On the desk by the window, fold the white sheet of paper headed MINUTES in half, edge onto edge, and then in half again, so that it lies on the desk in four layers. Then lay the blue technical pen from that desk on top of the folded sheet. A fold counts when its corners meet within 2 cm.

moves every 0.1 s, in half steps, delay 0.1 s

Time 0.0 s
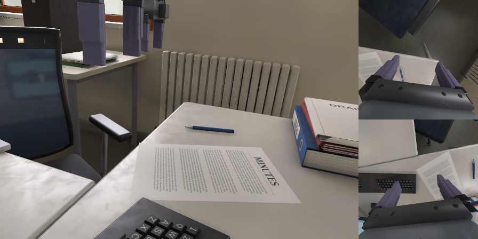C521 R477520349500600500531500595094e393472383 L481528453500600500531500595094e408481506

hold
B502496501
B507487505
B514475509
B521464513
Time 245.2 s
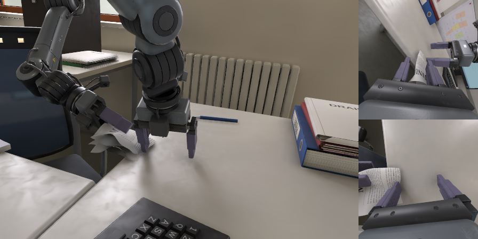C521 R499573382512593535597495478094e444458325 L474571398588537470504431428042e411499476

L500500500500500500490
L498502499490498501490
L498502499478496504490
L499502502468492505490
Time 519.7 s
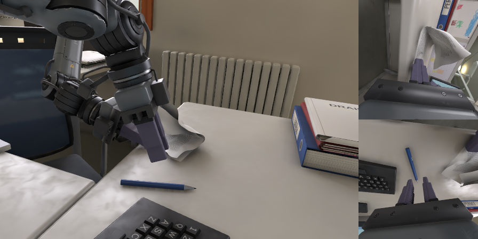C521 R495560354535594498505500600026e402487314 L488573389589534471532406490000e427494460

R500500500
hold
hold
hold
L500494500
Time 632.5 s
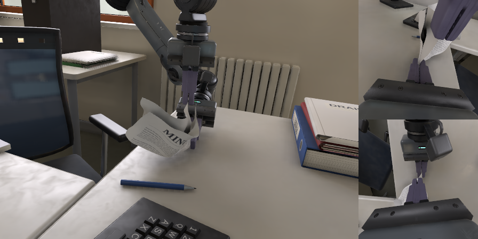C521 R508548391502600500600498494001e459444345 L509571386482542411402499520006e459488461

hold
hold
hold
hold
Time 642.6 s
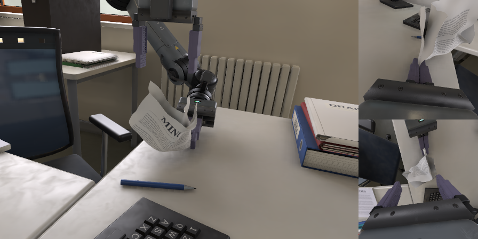C521 R495528376502600500596498472091e455429321 L509571385482542411402499520006e459488461

hold
hold
hold
R509498500
R520496502
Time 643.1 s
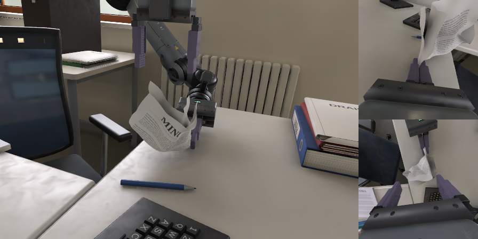C521 R495527376502600500596498472091e455429321 L509571385482542411402499520006e459488461

R529492505
R537488507
R542488507
R542488507
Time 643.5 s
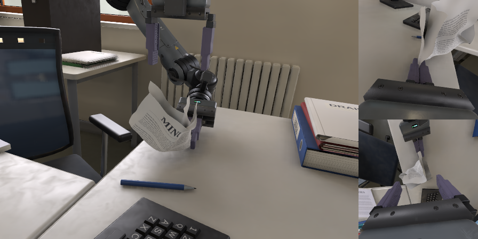C521 R502525377502600500596498472091e456428325 L509571385482542411402499520006e459488461

R534492505
R523494503
R511498501
hold
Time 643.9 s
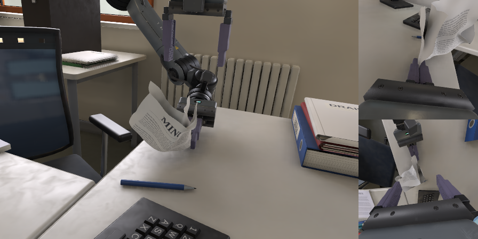C521 R508524378502600500596498472091e458427330 L509571385482542411402499520006e459488461

hold
R496498491504500502500 L499496497504498500500e522482523
R492494482504500502495 L493494501509494505500e542460543
R489492474504502500500 L489494508510488510500
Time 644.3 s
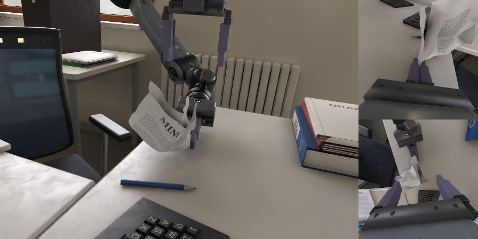C521 R507524377501600501596500472091e458427330 L509571385482544412402499519006e461487463

R485490469505502498488 L483494511514486512500e551430553
R481492463505500498500 L476494510517484514500e546430550
R482492461505500498492 L476492507518482517500e534440541
R481496460505502498500 L477494508518482517500e522454535
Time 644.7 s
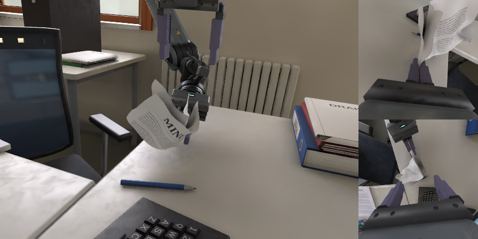C521 R504522370502600505596500471073e454426320 L505569387488552416401487506006e472473474

R480498462507502499493 L476496507518484517500e515466531
R479500464508502498500 L476498507517484518500e508476527
R479502464508502498493 L476500507516482520500e505484525
R479504464508500498500 L477500508515482519500e501492523
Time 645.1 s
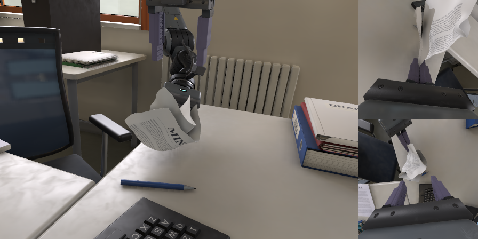C521 R500521361504599510595499470059e448426308 L500569389491562422404474491006e475465481

R480510462508500498492 L477504508515484519500e498498520
R481514464510502499500 L479508509515484519500e498500512
R480518466510502499494 L478510506514482521500
R480520469511500497500 L478510506512482520500
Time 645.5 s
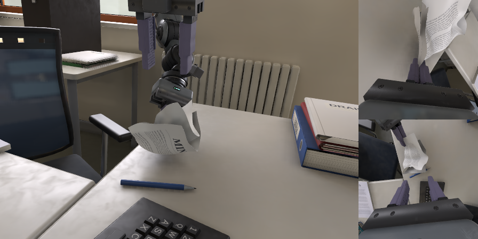C521 R495523353506598517595500469044e441428297 L495570391491569428411462475006e475464485

R481520472509500496496 L483508507511486517500
R486516476506500497500 L485506506508488515500
R491512484505500498500 L491506504506492510500
R496506491 L494504503503496506500
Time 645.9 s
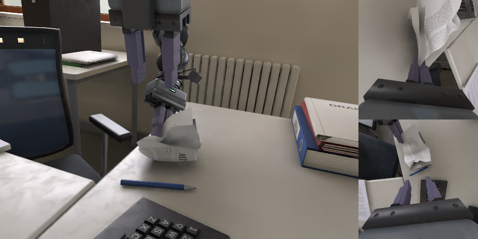C521 R492527347508597523595499469040e434431289 L491571392490573432420454463006e475464486

hold
R500500500
hold
R500500500
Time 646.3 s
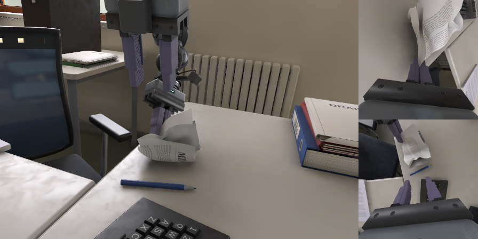C521 R491528347508597524595500469040e432431288 L491572392489573433421453461006e475464486

hold
R503508499503500499500
R503518499508500498500
R501528498516500495500
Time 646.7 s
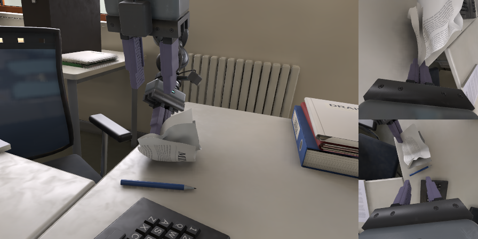C521 R492529347509596525595500469040e432432288 L491572392489573433421453461006e475464486

R502534501522500494500
R502538501522500494500
R504540500523500492500
R504542500525502491500
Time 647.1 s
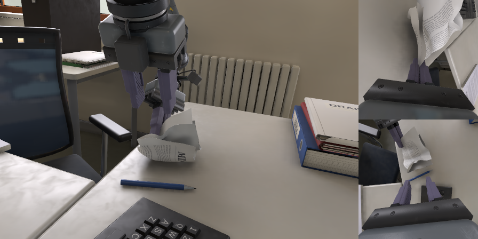C521 R492537347513591540595500469040e427438284 L491572392489573433421453461006e475464486

R504544502524502493500
R504544502522500494500
R506546506521500491500
R505550507521500491500
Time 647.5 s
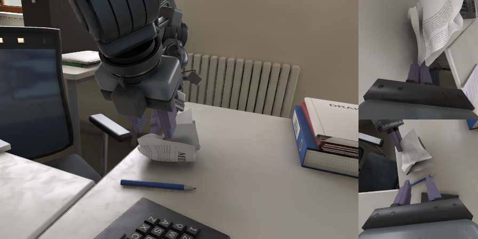C521 R493547347518582555595500469040e423447283 L491572392489573433421453461006e475464486

R503552511522500494500
R506546515519500494500
R507540517515500494500
R509530525
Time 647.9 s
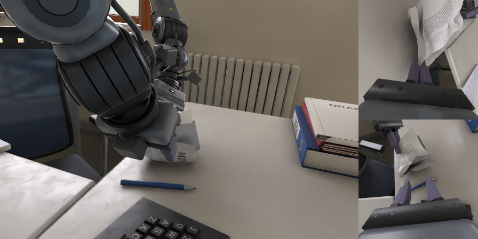C521 R494557350522572566595500469040e422457285 L491572392489573433421453461006e475464486

R512522536
R516510545
R516502545495502502500
R516494543486500504500
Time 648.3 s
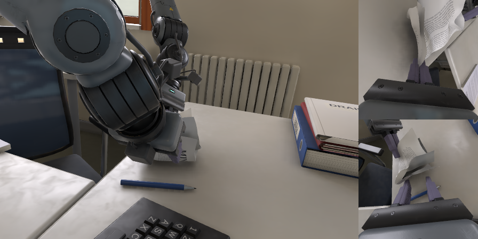C521 R497561358522570567595500469040e426462290 L491572392489573433421453461006e475464486

R515484540476500507500
R511482538469500511500
R512484536467500511500
R511490533469500511500e558466549
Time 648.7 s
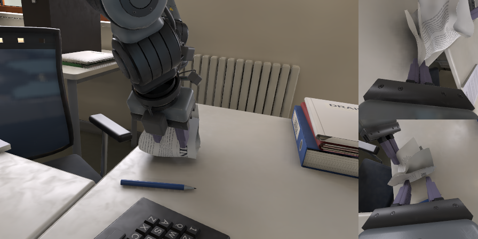C521 R500558367517583553595500469040e434458296 L491572392489573433421453461006e475464486

R510492533472500510500e553472554
R508494527475500509500
R506496522481500506500 L500500500
R504500514489500503500
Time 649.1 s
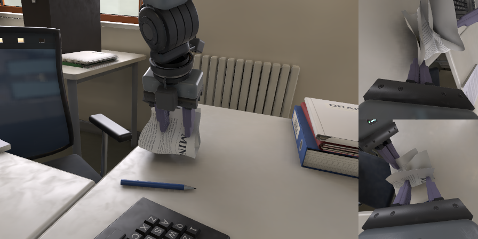C521 R502557374512593535595500469040e445452307 L491572392489573433421453461006e475464486

hold
hold
hold
hold
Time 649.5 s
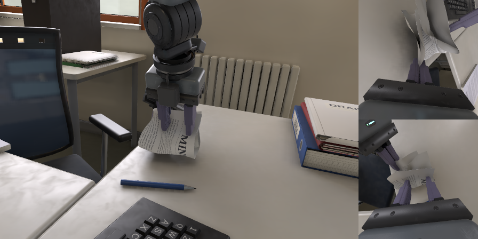C521 R503557374511594532595500468040e447452310 L491572392489573433421453461006e475464486

R502502505
R503504511
R505508516503500499500
R507512517
R507518517
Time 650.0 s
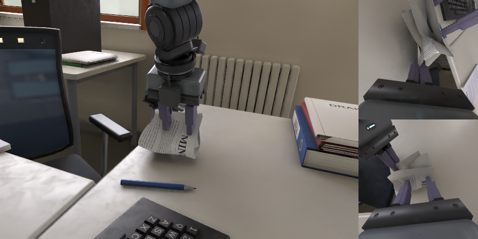C521 R503558377511594533595500469040e448453312 L491572392489573433421453461006e475464486

R506520519
R505522516497500501500
R504524514
R503524511500500500500
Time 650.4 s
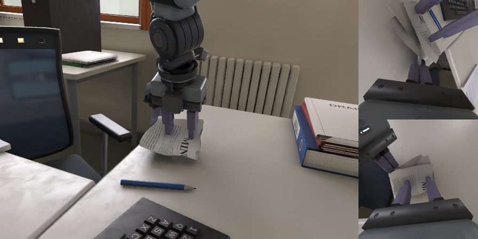C521 R505562380511594533595500469040e449456317 L491572392489573433421453461006e475464486

R501522507503500499500
R501518503504500497500
R501514503504500497500
hold
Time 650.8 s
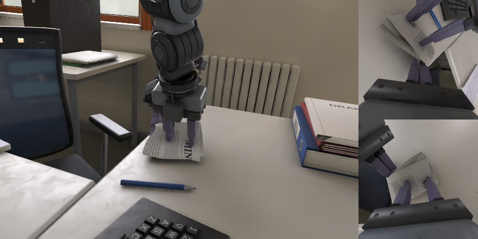C521 R505567382511593534595500469040e449459320 L491572392489573433421453461006e475464486

hold
hold
hold
R501504498503500499500 L500496500500500500516
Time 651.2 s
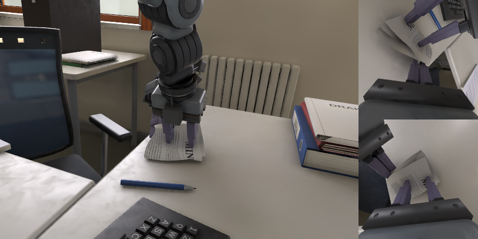C521 R505567382512593535595500469040e449460320 L491572392489573433421453462006e475464486

R500506500505500498500 L500492500
R500506500508500498500
R500506500 L499496502
R498504499503500499500 L500496509
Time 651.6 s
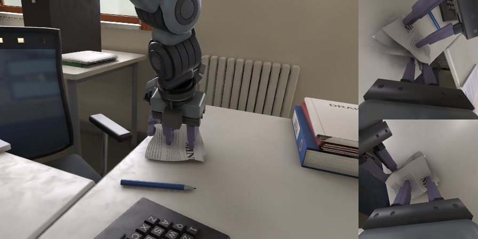C521 R505568382513591539595500469040e448461318 L491571392489573433421453462022e475464487

R499502502 L501494519498500499500
L501492528496500500500
L500488534492498502505
L502486538490494506500
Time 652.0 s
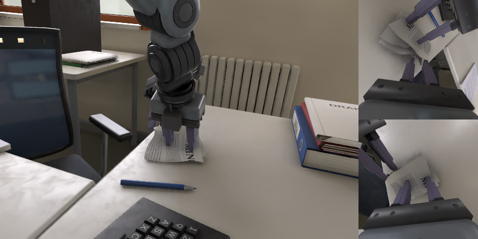C521 R505569382513591539595500469040e447461318 L491569397489571431421452463027e475463490

L506486540490490510506
L510488537490482519500
L511488535491476529507
L511488535490472535500
